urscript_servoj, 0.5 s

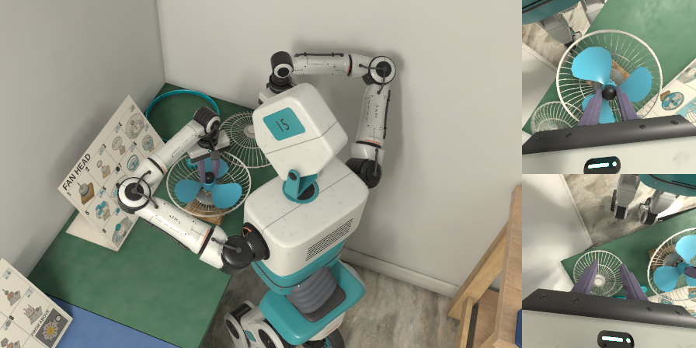R joints 139 40 -111 105 128 -94 57, 388 -181 233, 0 0 -100, -4 100 0, 52. L joints 110 31 -85 107 -69 99 -111, 382 95 169, 0 0 -100, 18 98 0, 34. Torso joints 303. Base. Camera -561 710 1622, 46 -41 -79, -62 -79 5
servoj([2.4222, 0.7021, -1.9386, 1.8259, 2.2278, -1.6362, 0.9884]) # right
rq_move(151) # right
servoj([1.9184, 0.5338, -1.4809, 1.8739, -1.1976, 1.7284, -1.9354]) # left
rq_move(188) # left
set_torso([0.303])
set_base([0.000, 0.000, 0.0000])

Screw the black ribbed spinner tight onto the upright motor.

servoj([2.4230, 0.7005, -1.9376, 1.8215, 2.2297, -1.6394, 0.9867]) # right
servoj([1.8555, 0.5213, -1.4047, 1.8664, -1.2361, 1.7902, -2.8154]) # left
rq_move(255) # left
set_torso([0.302])
set_base([0.000, 0.000, -0.0001])
